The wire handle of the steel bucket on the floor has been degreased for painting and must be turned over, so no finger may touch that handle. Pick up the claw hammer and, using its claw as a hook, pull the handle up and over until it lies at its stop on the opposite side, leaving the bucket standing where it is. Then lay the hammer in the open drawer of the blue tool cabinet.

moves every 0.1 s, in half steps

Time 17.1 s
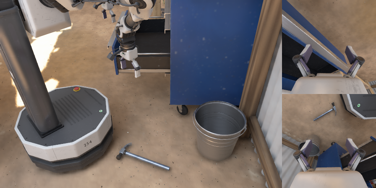C537 R475659502499600500437500578096e495552447 L434659672500600500437500578096e407534650

R499498498 L497498500
R498506497500504500500 L483498495498498501500
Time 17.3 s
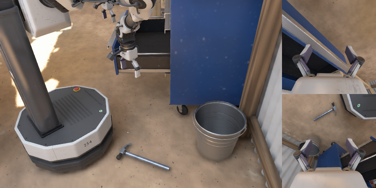C537 R475659502499600500437499578096e495552447 L434659672500600500437500578096e407534650

R496520495500510500496 L461496490492494503500
R495534491499518498500 L433492479487488506500
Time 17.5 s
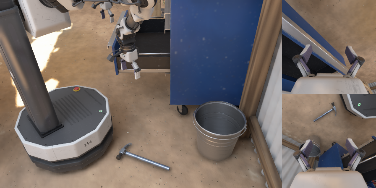C537 R475662501499600500440500580093e497551449 L430659671499600498435501576096e406533651

R496544488499524498493 L412488470482486506500
R496550488499528498500 L402486457481484508500
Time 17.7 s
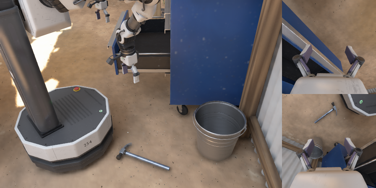C537 R475665500500600499445500584089e500551456 L424658669498600493432503573096e402531655

R496554488500530500500 L401482449478484507500
R494552489500528500497 L415482447479486506500
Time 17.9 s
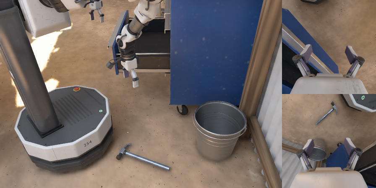C537 R475672499500600499456501590087e504553464 L412656663496599485427507568096e397528658

R497552490500528500495 L432484452481488505500
R497552490500528500500 L457488468488492504500
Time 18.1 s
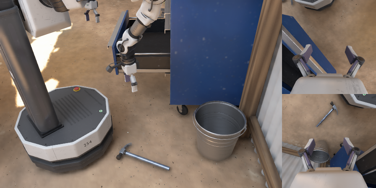C537 R475676498500600499462501592084e507556471 L407655660495598480425510566096e392526661

R497554490500528500497 L478494485492496503500
R497554490498528501500
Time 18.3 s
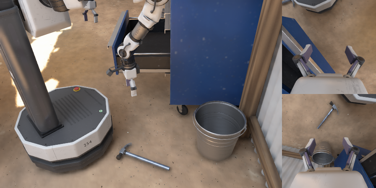C537 R474683497500600499473501596081e509559477 L405654658495597477424511564096e390525662

R497556490498528501500
R497556492499528498497
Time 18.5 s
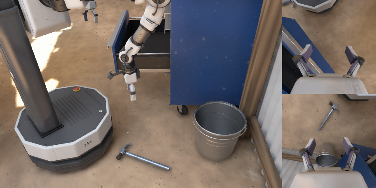C537 R474688496499600498482502598079e510564484 L405654658494597477424511564096e390525662

R495558491499530498495
R497560492500530500500
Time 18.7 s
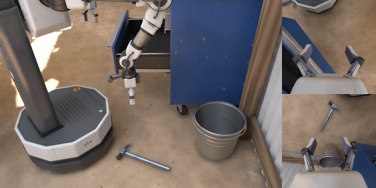C537 R474694495500600498492502600076e511569491 L405654658494597477424511564096e390525662

R497562492500530500497
R495564494502532499500
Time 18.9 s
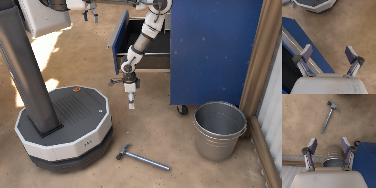C537 R474700494499600498501502600073e511575497 L405654658494597477424510564096e390525662

R494566492502532499500
R494570492502534499497
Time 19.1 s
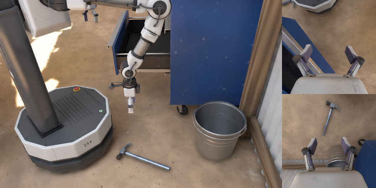C537 R473707493499600498512502599071e510582501 L405654658494597477424511564096e390525662

R494574492502534499495
R494574492502536499500
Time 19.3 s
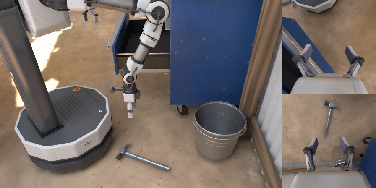C537 R473715493499600499523502597068e508589506 L405654658494597477424511564096e390525662

R494576492502536499500
R494570492502534499500
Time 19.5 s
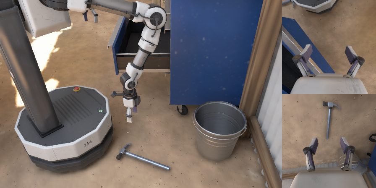C537 R472722492499600499535501594068e505596509 L405654658494597477424511564096e390525662

R493558495502528499500
R496536498502518499500
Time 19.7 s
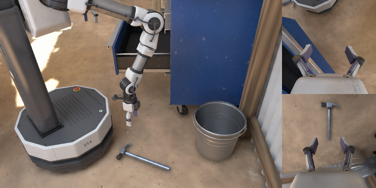C537 R472728492500600499543501590068e502603511 L405654658494597477424511564096e390525662

R499516498
hold
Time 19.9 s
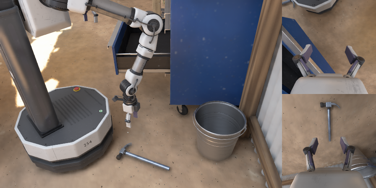C537 R472729491500600500545500589068e501605512 L405654658494597477424511564096e390525662

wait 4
L497498500
hold
hold
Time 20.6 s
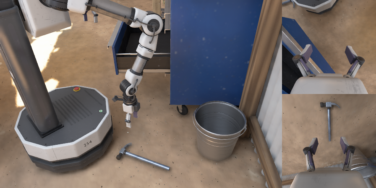C537 R472729491500600500544500590068e501605512 L405654658494597477424511564096e390525662

hold
R499500498 L497502500
R499508498e500510500 L497510500e502514499
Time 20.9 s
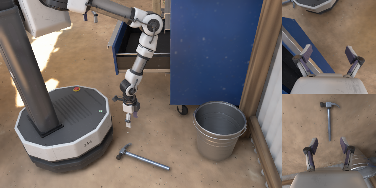C537 R472729491500600500544500590068e501605512 L405654658494597477424511564096e390525662

R499522498e500524500 L498522501e502526499
R498536501500502500497e500538500 L500536500e502538499
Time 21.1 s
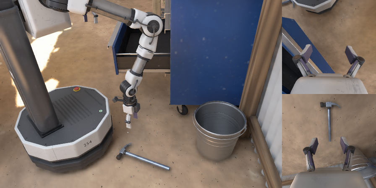C537 R472730491500600500544500590068e501607512 L404656658494597477424511564096e390527662

R498546501500502500497e498548501 L500546500e503548500
R500556500e495556504 L499556498e506558501
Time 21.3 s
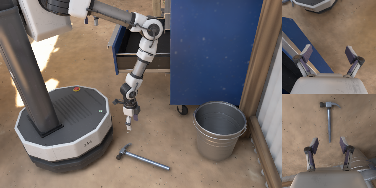C537 R472735491500600500545500589065e501611512 L405661658494597477424511564096e390532662

R500554500e495556504 L497554500e504558502
R500552500e497554502 L497552500e504556502
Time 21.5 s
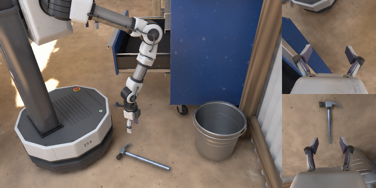C537 R472741491500600500545500589065e501617512 L405666658494597477424511564096e391537663

R500548500e498550501 L497550500e503552500
R499544498e500546500 L499546498e502548499
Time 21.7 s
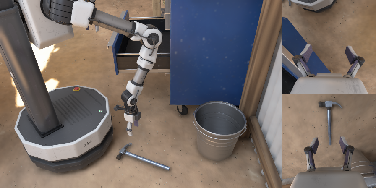C537 R472746491500600500545500589065e501621512 L405671658494597477424511564096e391542663

R500544500e500546500 L500544500e502548499
R500546500e500548500 L500544500e502548499
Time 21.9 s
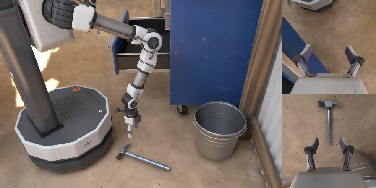C537 R472749491500600500545500589065e501626512 L405675658494597477424511564096e391546663

R500548500e500550500 L498548501e503552500
R500546500e500548500 L497548500e503552500
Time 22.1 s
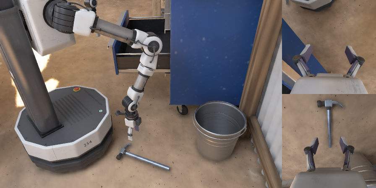C537 R472755491500600500545500589065e501631512 L405680658494597477424511564096e391551663

R500542500e502546499 L497544500e500548500
R500546500e500548500 L499546498e502550499
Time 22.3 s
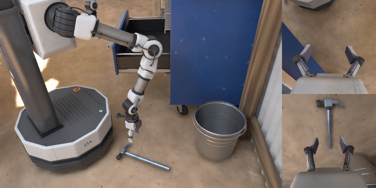C537 R472759491500600500545500589065e501635512 L405685658494597477424510564096e391556663

R497548500e500550500 L499548498e502550499
R497548500e500550500 L499548498e503552500
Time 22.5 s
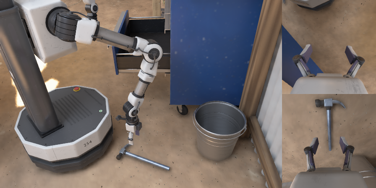C537 R472764491500600500545500589065e501640512 L405690658494597477424511564096e391560663

R500546500e500548500 L498548501e502550499
R500546500e500546500 L498546501e502548499
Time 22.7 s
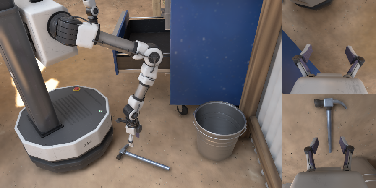C537 R472768491500600500545500589065e501644512 L405694658494597477424511564096e391565663

R500544500e500546500 L500544500e500548500
R500538500e505540496 L499536498e498542497
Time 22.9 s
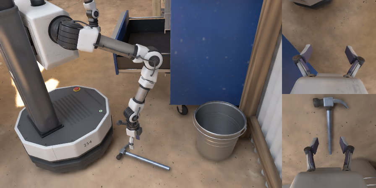C537 R472772491500600500545500589065e501649512 L405698658494597477424510564096e391570663

R500526500e506528495 L499526498e498530497
hold
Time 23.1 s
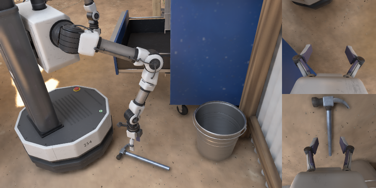C537 R472776491500600500545500589065e501652512 L405702658494597477424511564096e390573662

hold
hold
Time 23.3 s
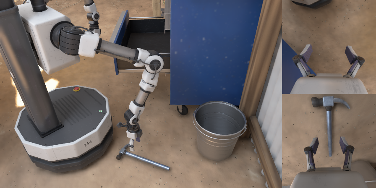C537 R472776491500600500545500589065e502652512 L405702658494597477424511564096e390573662

hold
hold
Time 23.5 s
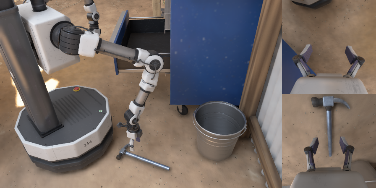C537 R472776491500600500545500589065e502652512 L405702658494597477424511564096e390573662

R500500500
R500506500
R502524499
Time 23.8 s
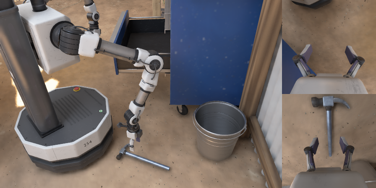C537 R472777491500600500545500589065e501653512 L405702658494597477424511564096e390573662

R504546499
R506566498
